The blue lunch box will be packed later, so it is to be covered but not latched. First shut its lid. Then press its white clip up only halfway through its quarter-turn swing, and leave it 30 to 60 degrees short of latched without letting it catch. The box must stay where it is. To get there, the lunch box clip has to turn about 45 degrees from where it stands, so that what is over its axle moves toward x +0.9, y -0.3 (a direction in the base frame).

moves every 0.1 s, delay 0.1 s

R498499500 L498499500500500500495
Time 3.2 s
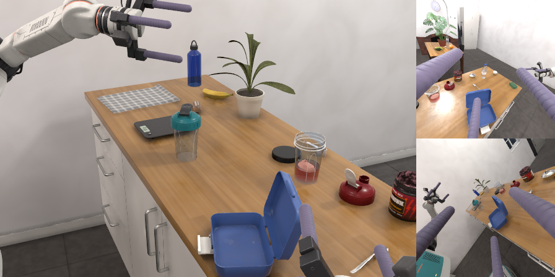C526 R537598367514508599599495487116e437612271 L483552490594507467472462412116e346586558

L505507499500499503500
L516520496499498507489
L525531493499498511500
L530537491499497513493
L532540490498496515500
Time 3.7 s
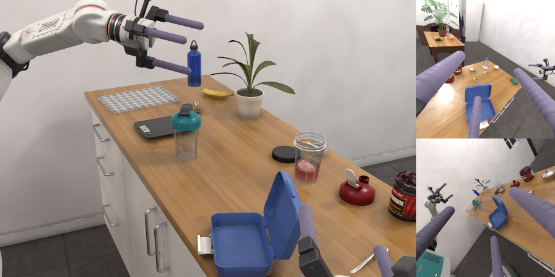C526 R537598367514508599599495487116e437612271 L491562488593519469479458412100e351583558

L532541490498496515494
L532542490499496515500
L532543490499496515493
L532542490498496515500
L531543490498496516495
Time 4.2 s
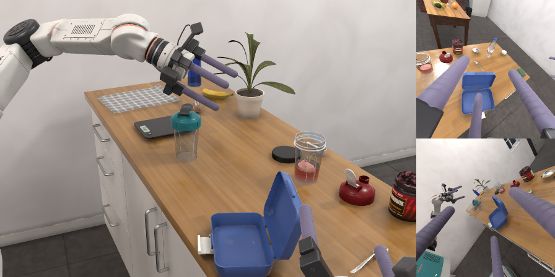C526 R537598367514508599599495487116e437613271 L510586482586544474498452412085e372573553

L531542490499496516500
R498498501 L531542491499496515500
L530542490498496515500
L528542491498496515500
L526538491499497513500
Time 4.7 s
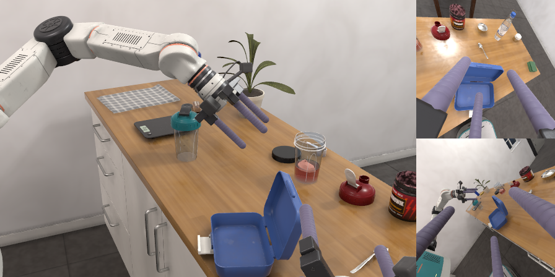C526 R537598367514508599599495487116e437613271 L528610476571567478520452415080e396569543

L522534492499497512500
L518529493499497510500
L515524495499498508500
L509515497499498505500
L502505499
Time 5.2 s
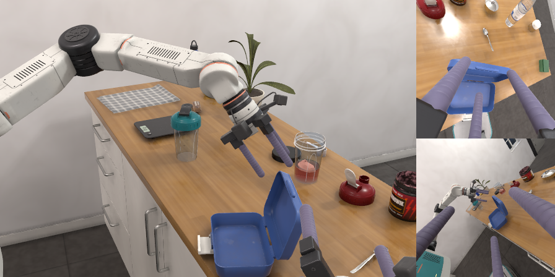C526 R537598367514508599599495487116e437613271 L540627472556580480533455417080e415572531

hold
hold
hold
hold
hold
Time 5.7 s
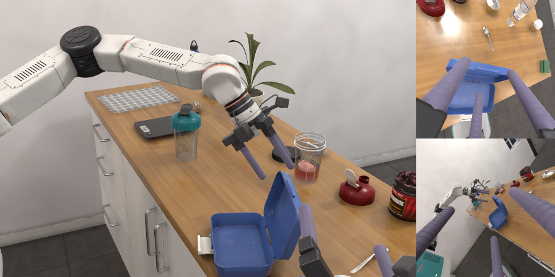C526 R537598367514508599599495487116e437613271 L540628472556580480534455417080e416573530

L498499501
hold
L498498502
hold
hold
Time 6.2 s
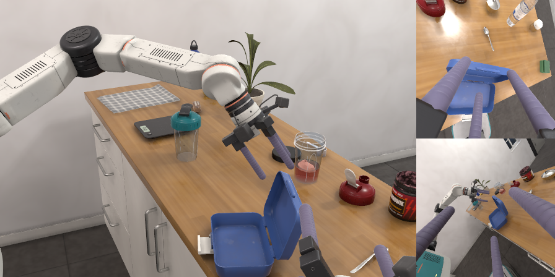C526 R537598367514508599599495487116e437613271 L540628472556580480534455417080e416573530

L506510498
L514522497
L518529497
L518529498
L515528500
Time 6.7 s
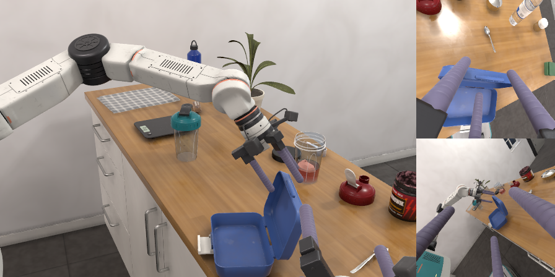C526 R537598367514508599599495487116e437613271 L547638471556581480534456417080e421577527

L512525500
L509520501
L505513501
L497503501
L488494500
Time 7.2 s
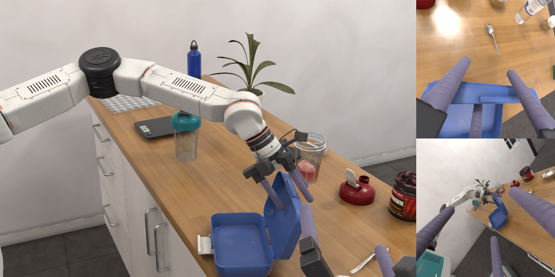C526 R537598367514508599599495487116e437613271 L553649471556580480534455417080e427585524

L481488500
L478487500
L474487500
L471488499
L468490499
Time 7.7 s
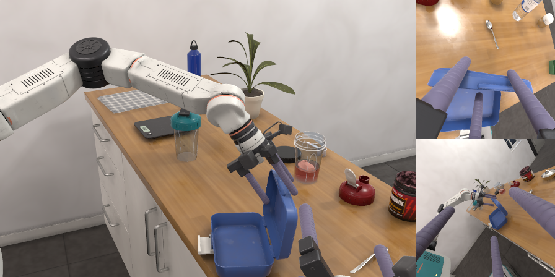C526 R537598367513508599599495487116e437613271 L542643470557580480534455417080e420580529

L467493499
L467498499501502498500
L467504498501504495500
L467512498501505493500
L469518497502506492500
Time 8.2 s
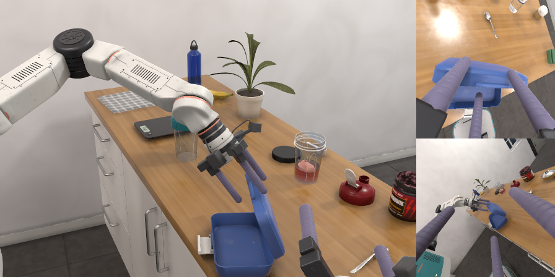C526 R537598367513508599599495487116e437613271 L524643469560577479528455416080e408576538

L471522496503506491500
L474525496503506490500
L478525496502506491500
L481524497501505492500
L484519498501504493500
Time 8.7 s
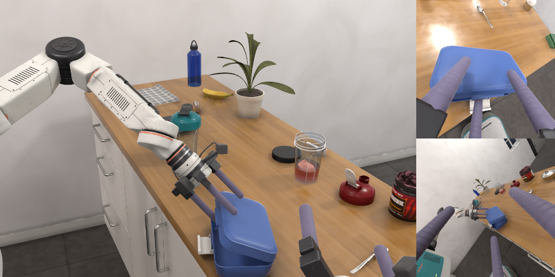C526 R537598367513508599599495487116e437613271 L511656467570567475511456411080e398584548

L486514499502503494500
L486508499501502495500
L485503499501502496500
L482499501501502496500
L480499502501501496536
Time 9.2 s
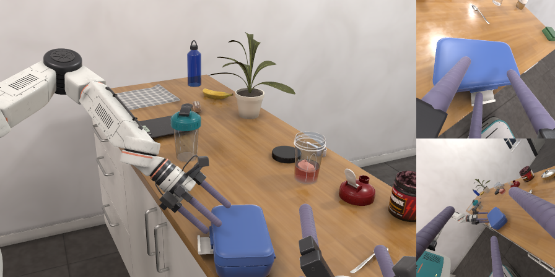C526 R537598367513508599599495487116e437613271 L504661466575561473503457410080e393593552

L480503503501501497500
L482506504501502498500
L488504503
hold
hold
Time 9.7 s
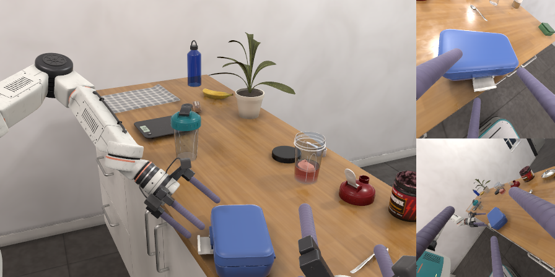C526 R537598367513508599599495487116e437612271 L495663468577557472498458409116e384597556

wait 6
L498499501
hold
hold
hold
L501505500
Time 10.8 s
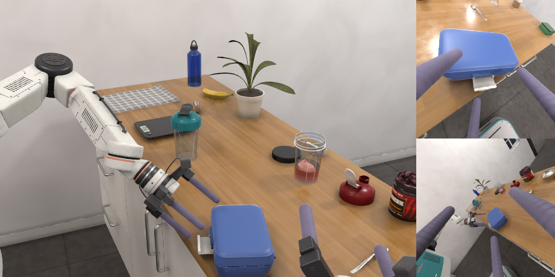C526 R537598367514508599599495487116e437612271 L495663468577557472498459409116e384597556

L504511500
L506511500
L506507501
L506504501
L506501501
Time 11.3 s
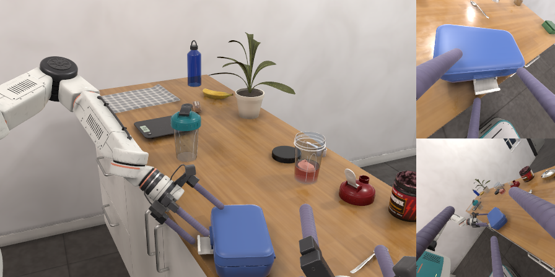C526 R537598367514508599599495487116e437612271 L498668468577558472498459409116e387599555

L503497500
L499493500
L498491501
L499491501
L500491500
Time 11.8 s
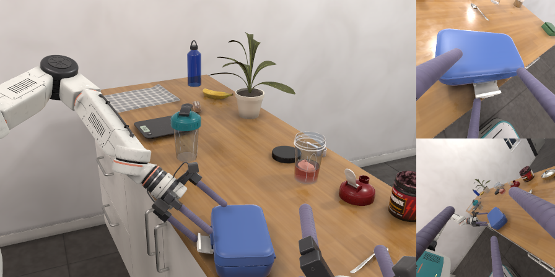C526 R537598367514508599599495487116e437613271 L499666468577557472498459409116e388598555

L501491500
L502492500
L502493501
L500495501
hold
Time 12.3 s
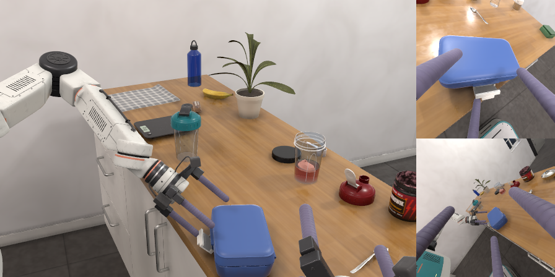C526 R537598367514508599599495487116e437612271 L501662468577558472498459409116e388595555

hold
L492499501
L484497502
L479488503
L477480504
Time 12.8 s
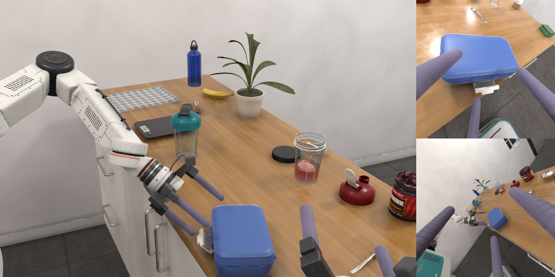C526 R537598367513508599599495487116e437612271 L497661468577557472498459409116e385595556

L476474505
L477472506
L479470507
L481471507
L484472507
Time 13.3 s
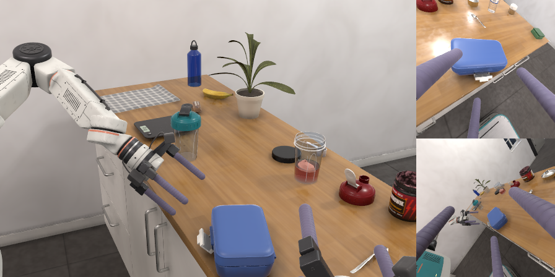C526 R537598367513508599599495487116e437612271 L486648471577557472498458409116e370590558

L486474506
L491484504
hold
hold
hold
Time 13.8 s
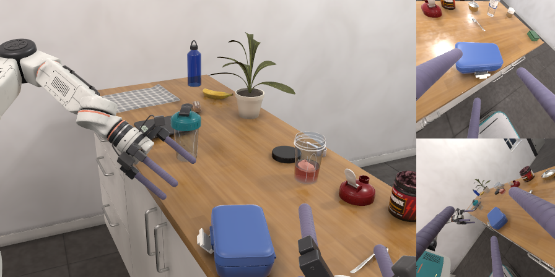C526 R537598367514508599599495487116e437612271 L480638473577557472498459409116e361587559

L499499500
hold
hold
hold
hold
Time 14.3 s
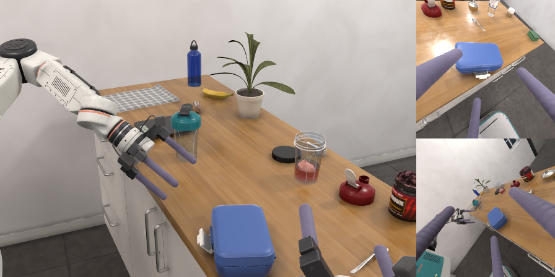C526 R537598367513508599599495487116e437612271 L480638473577557472498459409116e362587559

hold
hold
hold
hold
hold
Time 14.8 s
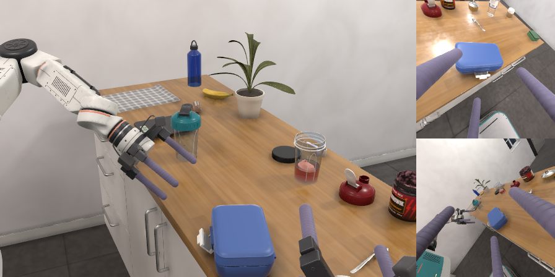C526 R537598367513508599599495487116e437612271 L480638473577557472498459409116e362587559

done
